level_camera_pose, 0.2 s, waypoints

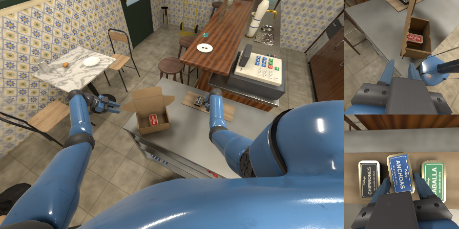R 302 806 637, 10 92 37, 97 0 -26, 68. L -355 663 484, 69 71 16, 24 -1 -97, 40. Base. Head -17 57. Camera 834, 0 83 55, 100 0 0
R575701409510592537597500474068 L411666371569571516524499403040 B500500500 E500500

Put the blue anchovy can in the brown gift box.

R575701409510592537597500474045
